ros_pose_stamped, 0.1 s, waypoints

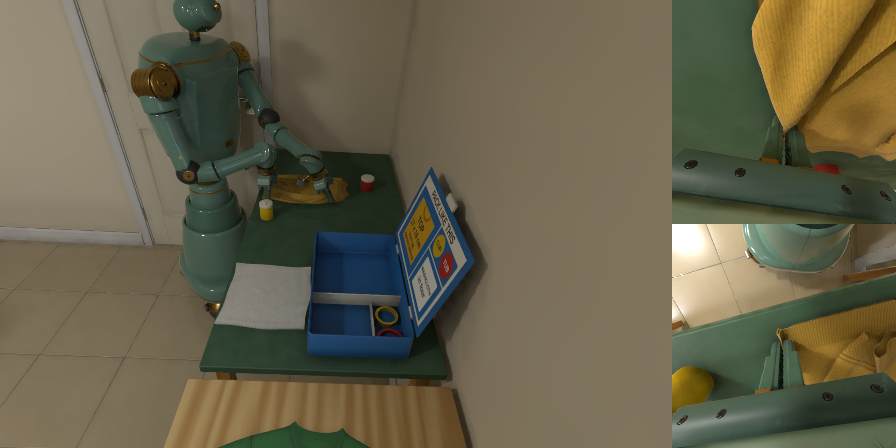R 346 -54 774, -3 4 -100, -32 95 5, 2. L 599 40 777, 39 18 -90, -31 95 6, 5. Base. Camera 1024 -1180 1597, -25 77 -59, 94 34 5
right_pose: {position: {x: 0.3462, y: -0.0545, z: 0.7740}, orientation: {x: 0.161, y: -0.987, z: -0.023, w: 0.011}}
right_gripper: {position: 0.0023}
left_pose: {position: {x: 0.5994, y: 0.0402, z: 0.7766}, orientation: {x: -0.149, y: 0.964, z: 0.063, w: 0.209}}
left_gripper: {position: 0.0054}
base: {forward: 0.0000, left: 0.0000, turn_left: 0.000}

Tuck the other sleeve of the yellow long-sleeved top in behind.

right_pose: {position: {x: 0.3461, y: -0.0545, z: 0.7740}, orientation: {x: 0.163, y: -0.986, z: -0.020, w: 0.008}}
right_gripper: {position: 0.0000}
left_pose: {position: {x: 0.5986, y: 0.0421, z: 0.7746}, orientation: {x: -0.156, y: 0.965, z: 0.061, w: 0.202}}
left_gripper: {position: 0.0066}
base: {forward: 0.0000, left: 0.0003, turn_left: -0.002}
